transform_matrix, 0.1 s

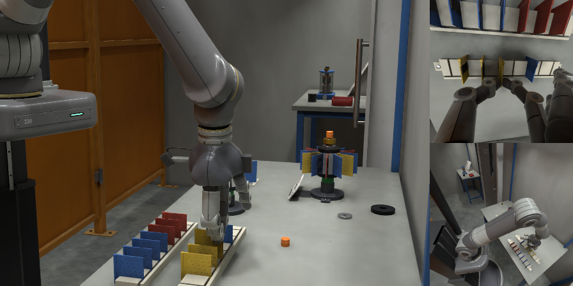R 575 89 933, -5 12 -99, -39 91 13, 0, tips 0 -11 175, 30 110 169, 0 9 177, -30 113 166. Base. Camera 1180 -692 1296, -61 77 -20, 79 62 0
matrix: -0.920 -0.389 -0.053 0.575 -0.393 0.912 0.122 0.089 0.001 0.133 -0.991 0.933; gripper: 0.000; thumb: 0.000 -0.011 0.175; index: 0.030 0.110 0.169; middle: 0.000 0.009 0.177; ring: -0.030 0.113 0.166
base: 0.000 0.000 0.000

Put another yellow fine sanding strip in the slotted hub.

matrix: -0.920 -0.389 -0.055 0.572 -0.392 0.912 0.122 0.093 0.003 0.134 -0.991 0.964; thumb: 0.000 0.006 0.167; index: 0.030 0.103 0.173; middle: 0.000 -0.017 0.163; ring: -0.030 0.105 0.171
